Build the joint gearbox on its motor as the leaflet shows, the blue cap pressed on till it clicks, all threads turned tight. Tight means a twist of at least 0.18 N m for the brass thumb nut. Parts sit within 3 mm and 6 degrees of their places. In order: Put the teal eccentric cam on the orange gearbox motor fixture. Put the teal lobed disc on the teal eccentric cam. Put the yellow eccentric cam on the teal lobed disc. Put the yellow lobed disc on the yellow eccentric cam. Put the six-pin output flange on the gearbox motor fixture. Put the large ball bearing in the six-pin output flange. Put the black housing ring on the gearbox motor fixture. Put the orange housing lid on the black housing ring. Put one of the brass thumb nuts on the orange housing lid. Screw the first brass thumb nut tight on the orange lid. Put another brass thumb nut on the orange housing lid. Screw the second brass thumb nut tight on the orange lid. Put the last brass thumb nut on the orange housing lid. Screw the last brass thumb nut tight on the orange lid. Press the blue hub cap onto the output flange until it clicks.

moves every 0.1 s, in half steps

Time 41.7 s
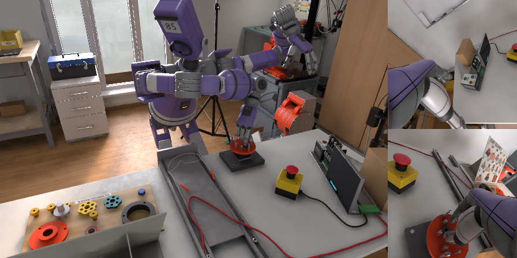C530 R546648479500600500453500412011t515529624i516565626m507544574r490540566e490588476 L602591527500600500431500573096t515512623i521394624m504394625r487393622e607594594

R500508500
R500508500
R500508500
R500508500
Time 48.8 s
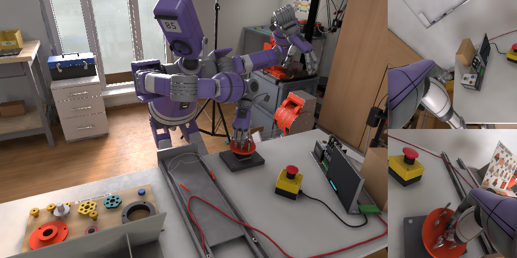C530 R543652481501600499466500406006t515531625i516559626m507544569r490541561e486589473 L602591527500600500431500573096t515512623i521394624m504394625r487393622e607594594

Rt500499500i500501500m500500501r500500501
Rt500498500i500502500
Rt500498500i499503500
Rt500498500i499504500
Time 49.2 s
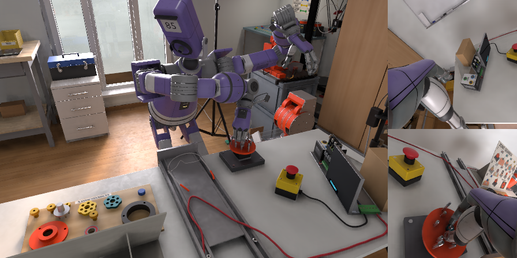C530 R543652481501600499466500406008t515529625i515560626m507544570r490541562e486589473 L602591527500600500431500572096t515512623i521394624m504394625r487393622e607594594

Rt501500500
Rt500501500i499505500
hold
R500498497i499505500
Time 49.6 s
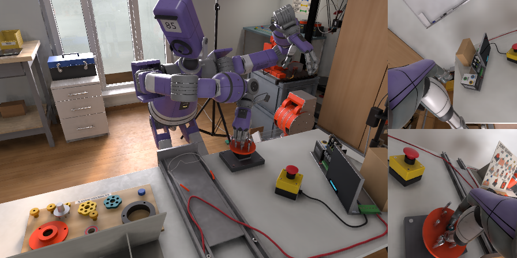C530 R543652481500600499466499406008t515530625i515561625m507544570r490541562e486589473 L602591527500600500431500572096t515512623i521394624m504394625r487393622e607594594

R500484497i499506501
R496466495t500499500i499507501e492472503
R483438491t500493500i499512500m500500502r500500502e473454498
R465422484t500487500i500513499r500499503e454426500
